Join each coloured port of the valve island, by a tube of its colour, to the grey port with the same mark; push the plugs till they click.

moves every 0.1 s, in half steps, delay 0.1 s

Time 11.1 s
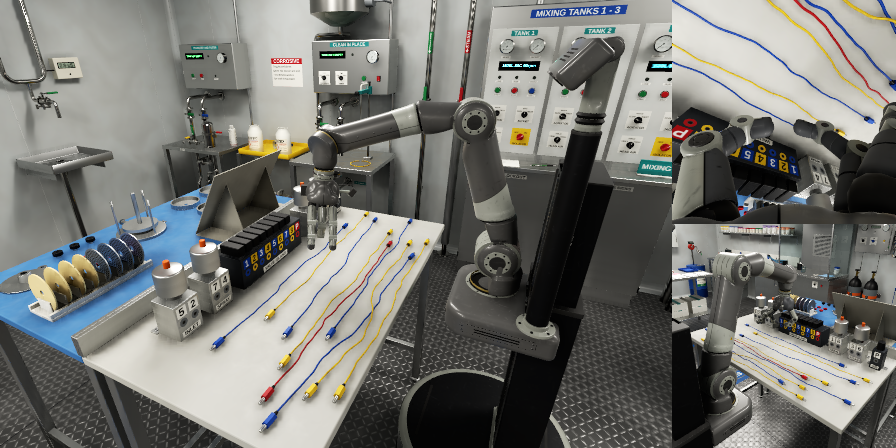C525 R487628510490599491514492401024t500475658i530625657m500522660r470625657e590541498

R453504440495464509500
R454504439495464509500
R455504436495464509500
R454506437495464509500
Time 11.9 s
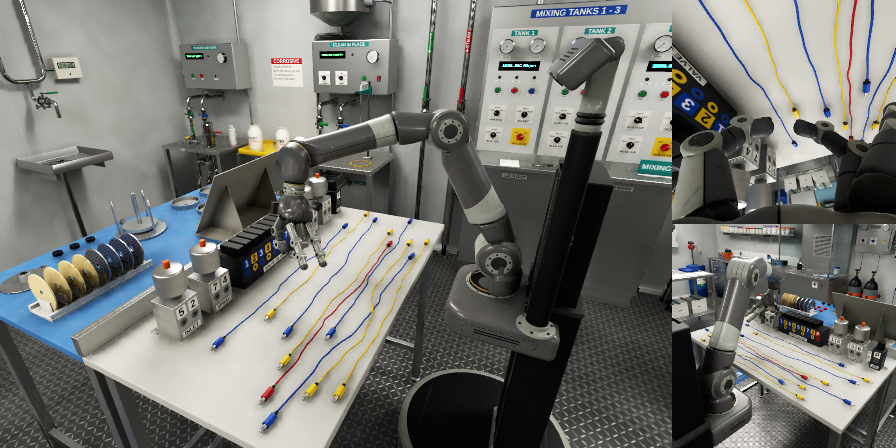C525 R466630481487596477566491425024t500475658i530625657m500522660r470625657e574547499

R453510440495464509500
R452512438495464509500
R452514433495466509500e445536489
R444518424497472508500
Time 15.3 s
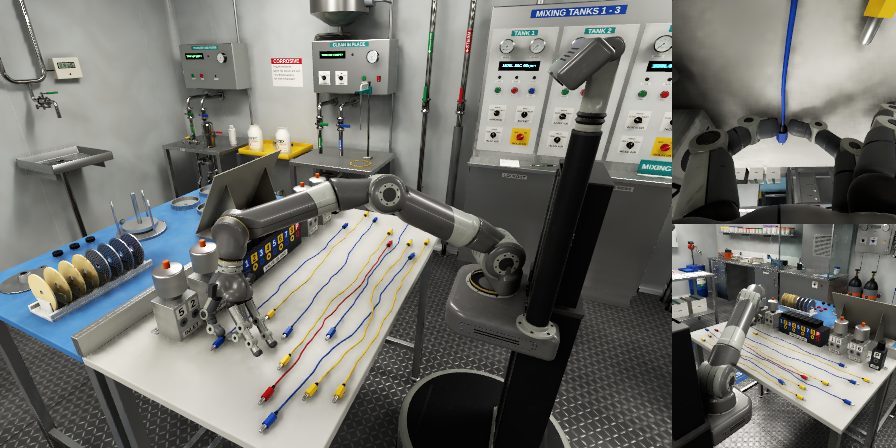C525 R431663435489594467590496456007t500483658i530623658m500514660r470624658e533586484

Rm500495500
Rt500504500m500495500
Rt500500499m500498499
Rt500502498i500498502m500495497r500497503
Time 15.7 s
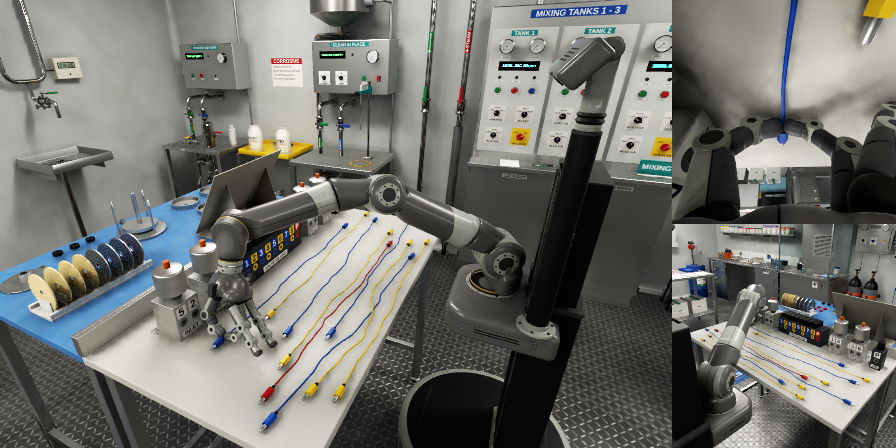C525 R431663435489594467590495456000t500486658i530623658m500510661r470624658e533586484

Ri500495504r500494505
R500500500t500503499i500493506r500493506
R500488500i500492506r500494505
R500474504r500494505
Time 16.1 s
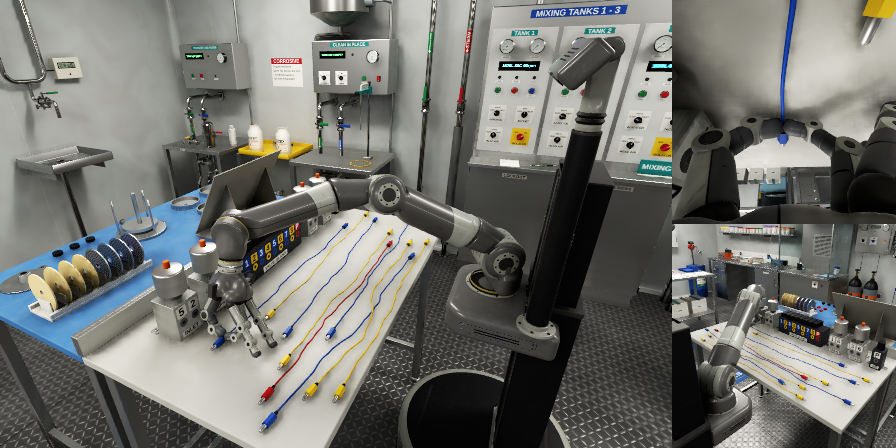C525 R431663435489594467590495456000t500486657i530622659m500509660r470619662e533586484

R505454511498508501500i500494505r500496503
R512438517493516499500t500502499i500494504m500496498r500499501
R516440522490522496500i500495503r500501499
R519454524487530495500i500499500
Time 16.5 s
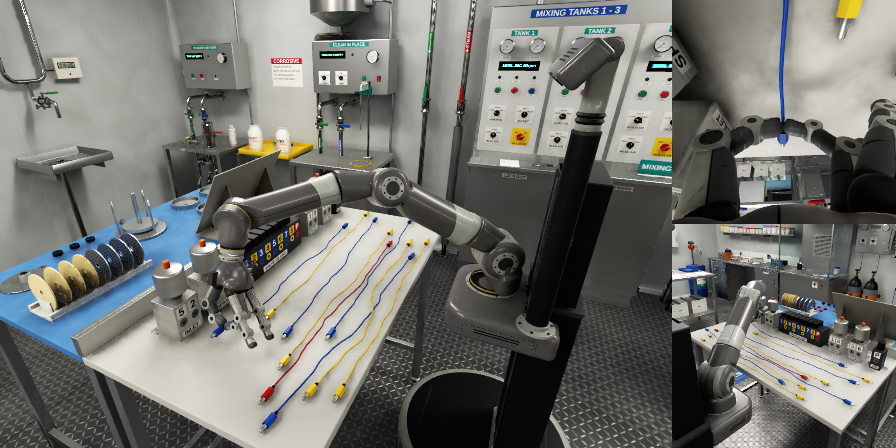C525 R432654437487593466587494451000t500486658i530614666m500509660r470613667e536580486

R520464526486532493500i500499500r500503497
R521466528486532493500
R520472531487532495500
R522474532487532495500
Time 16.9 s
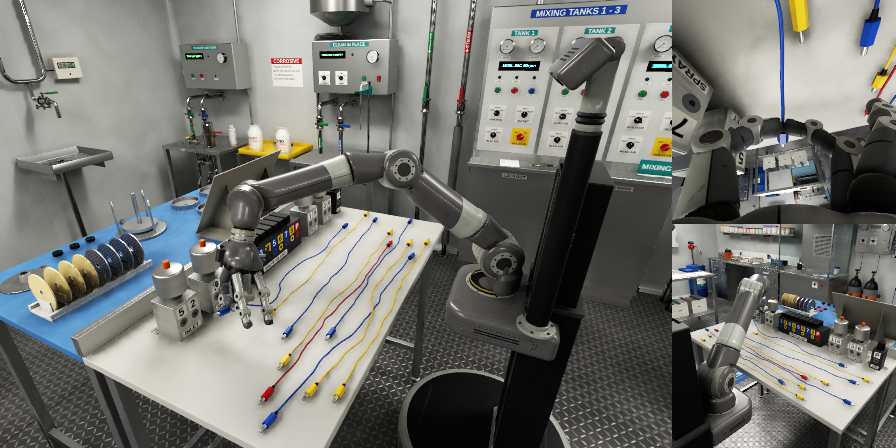C525 R436645443483590460572484433000t500486658i530610668m500509660r470611668e544570492

R525476533486532493500i500499501r500505496e544458516
R526480535486530493500i500498502m500495498r500505497e543462514
R524484536486530493500i500497502r500504497
R525486537486532493500i500497502
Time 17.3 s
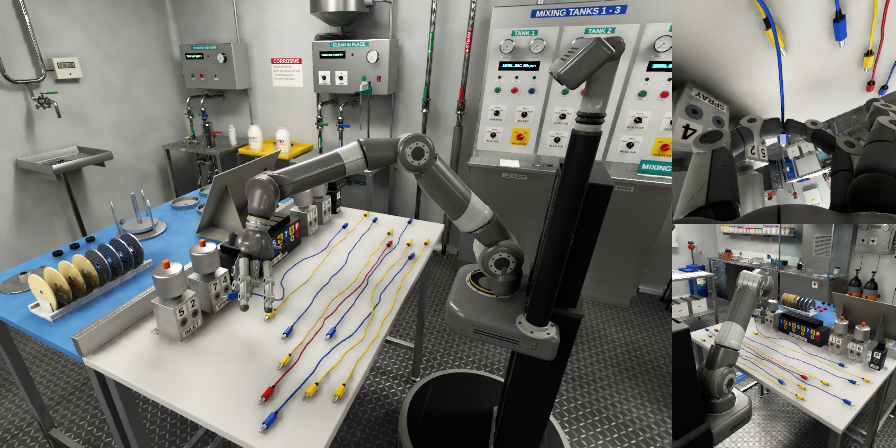C525 R441640450476587456553474419000t500486658i530609668m500509660r470611668e554561497

R527488538487532495500r500499500
R527490538487532495500t500503499i500498501r500497502
R527494538486532493500r500496503
R525498539486532493500r500495503
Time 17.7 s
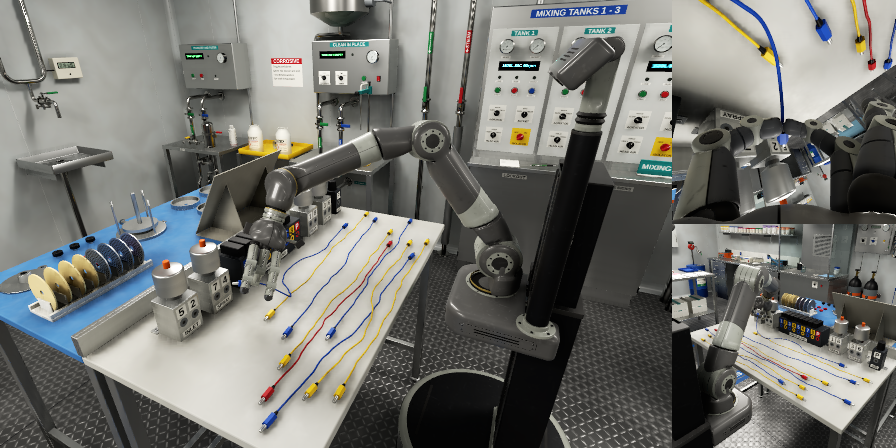C525 R447637459468583454530463412000t500486658i530606670m500509661r470612667e564553500

R525500539487532495500r500497502
R525502539487532495500
R525506537487532495500m500495497r500498501
R523512538486532493500
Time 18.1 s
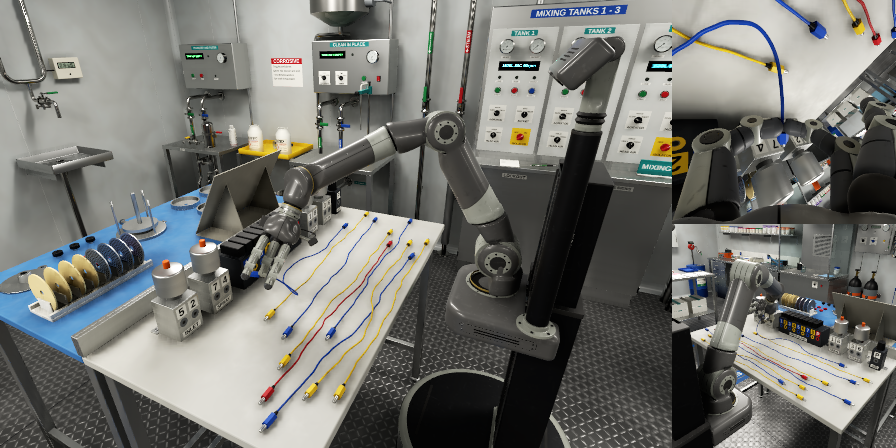C525 R452637467460579454505452412000t500486658i530605671m500509661r470609669e573548501

R520516537486532493500
R516520539489530494500
R513526536489530494500
R508534534487530495500
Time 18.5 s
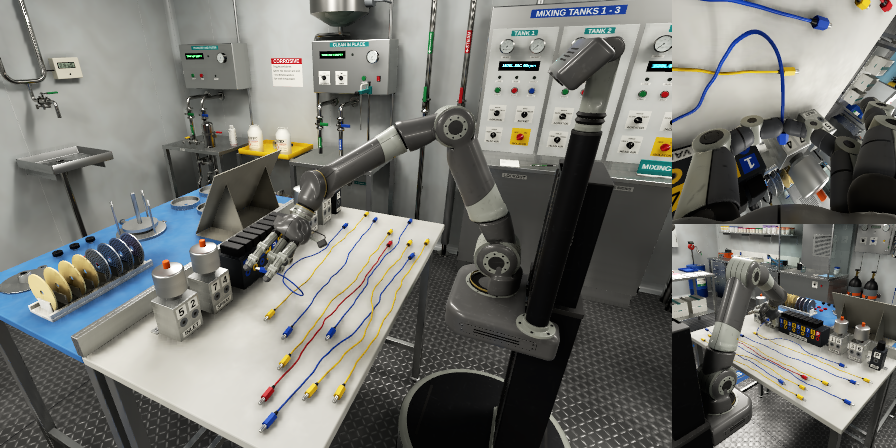C525 R457641476453577457482444419000t500486658i530605671m500509661r470606671e579545502

R497542528490524496500
R486546523495516498500
R483536516497508499500
R487522510i500501500m500496498
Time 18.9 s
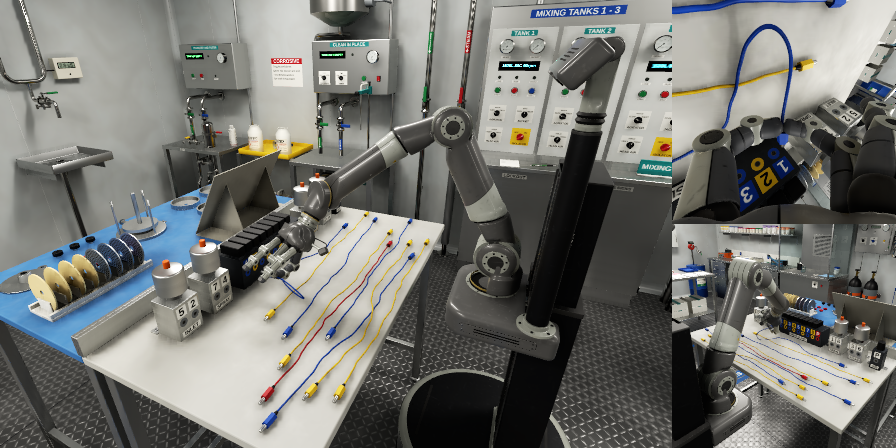C525 R456649482448575460465439429000t500486658i530605671m500509661r470606671e577547504

Rt500502499i500503499r500501499
R498502501i500503498r500503498
Ri500503498
Rr500503498
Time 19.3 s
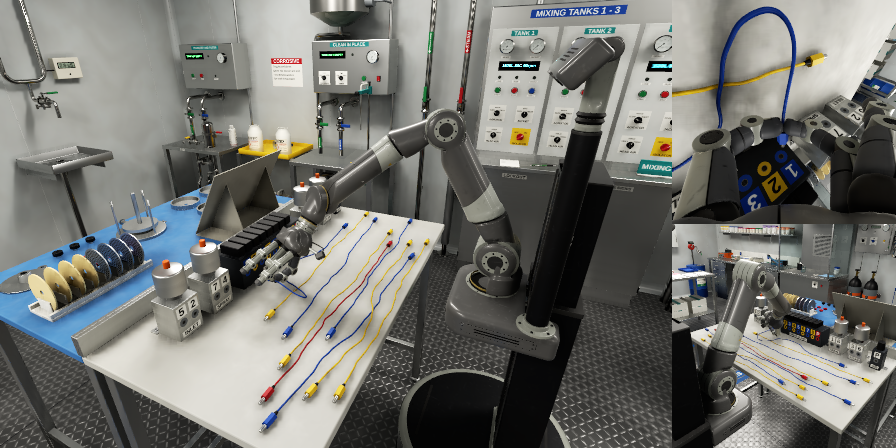C525 R454652484447575460465438430000t500486658i530608670m500509661r470607670e574548506

hold
hold
R493500503499498498500
R482498510498498496500
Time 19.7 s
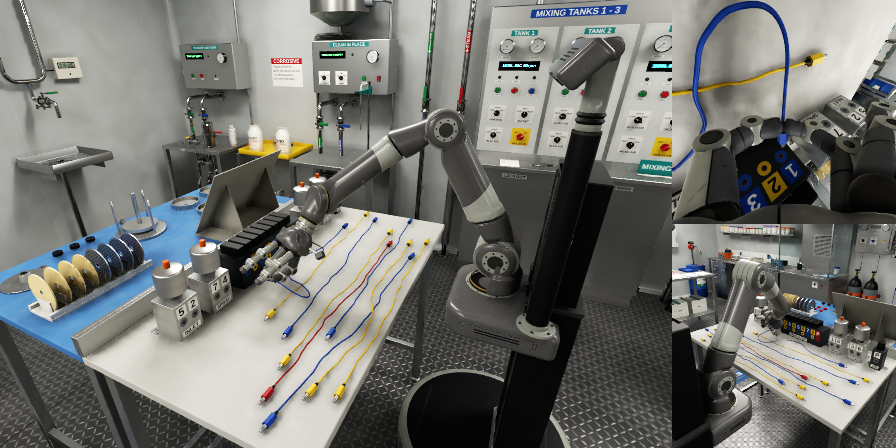C525 R454652484447575461465438430000t500486658i530609669m500509661r470610668e574548506

R470498517497498493500
R464500522496498491500
R469500520498498494500
R479500511
